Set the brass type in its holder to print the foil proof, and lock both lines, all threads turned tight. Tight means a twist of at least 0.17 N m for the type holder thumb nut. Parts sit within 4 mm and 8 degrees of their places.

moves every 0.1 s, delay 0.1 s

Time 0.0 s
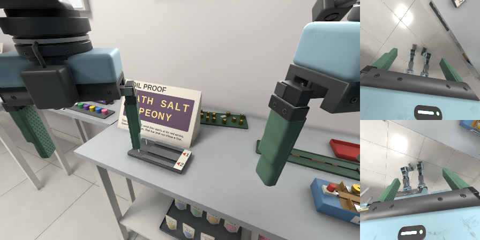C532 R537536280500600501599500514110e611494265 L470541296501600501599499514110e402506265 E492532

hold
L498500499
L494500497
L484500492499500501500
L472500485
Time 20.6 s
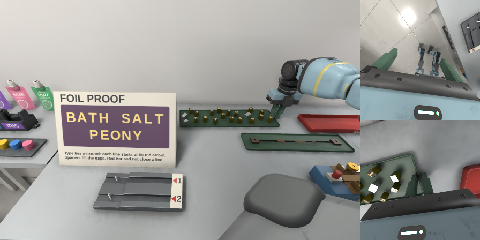C538 R604612397500600500600500502015e613548321 L422539242500600500577500564110e387511178 E460538

R499486500
R499480500
R497477500500502500500
R495478500500505500500
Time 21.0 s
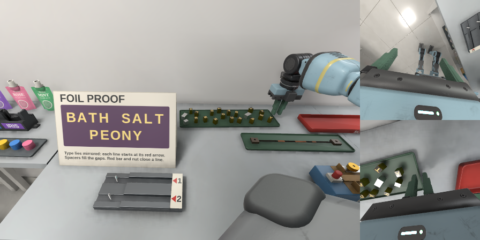C538 R604604397500600500600500501015e614547320 L422539242500600500577500564110e387511178 E460538

R490483501499513500512
R482490501499525500500
R474496502500534500500
R471499501500539500500
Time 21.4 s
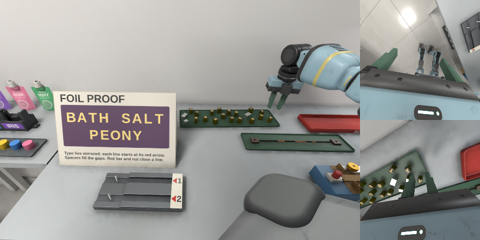C538 R597599398500600500594500467027e612546322 L422539242500600500577500564110e387511178 E460538

R469500501499542501500
R469500502499543501500e490497508 Le500501500
R469501502499543500500
R468500502500543500500
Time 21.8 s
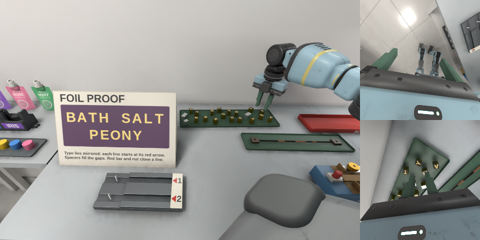C538 R585599398500600500563500422027e609546324 L422539242500600500577500564110e387511178 E460538

R469502501500543500500
R469503501500543501500
R471504501499542501500
R473505501499538501500
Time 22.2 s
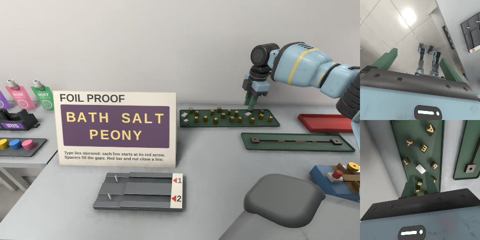C538 R570600399500600500496500400027e603546328 L422539242500600500577500564110e387511178 E460538

R479505501500529500500e490498507
R488504501500518500500
R494502501500509500500
hold
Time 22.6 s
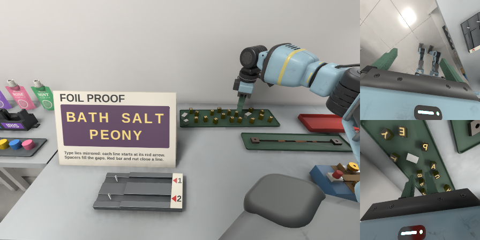C538 R564602399500600500467500406027e600545330 L422539242500600500577500564110e387511178 E460538

R500500500
hold
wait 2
R501507501
R502513501500501500500
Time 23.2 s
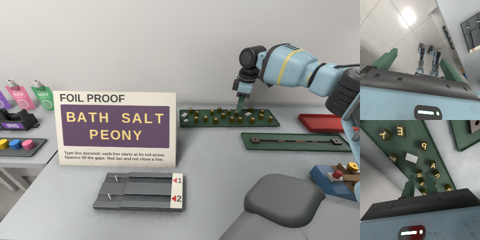C538 R564603399500600500466500406027e600546330 L422539242500600500577500564110e387511178 E460538

R502515501
R501514500
R500510500
R500506500
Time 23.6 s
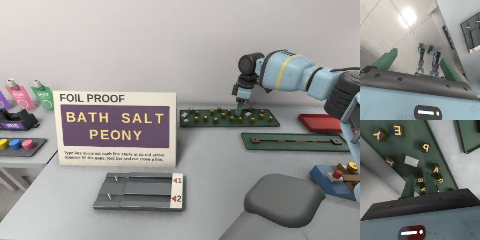C538 R564609399500600500465500406027e599547330 L422539242500600500577500564110e387511178 E460538

hold
hold
R500500500500500500474
hold
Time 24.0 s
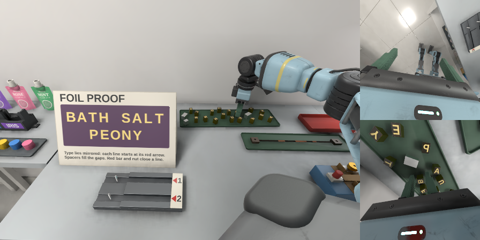C538 R564609399500600500465500406027e599548331 L422539242500600500577500564110e387511178 E460538

hold
hold
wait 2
R500496500
R500491500
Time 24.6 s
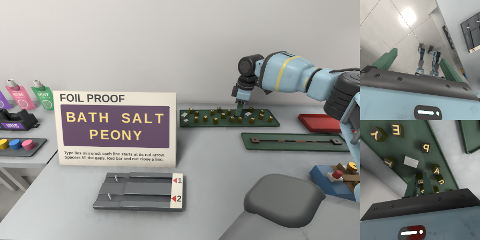C538 R564609399500600500465500406016e599548331 L422539242500600500577500564110e387511178 E460538

R500484500
R499479498500498500500
R495477492500492500500
R491478484500484500500
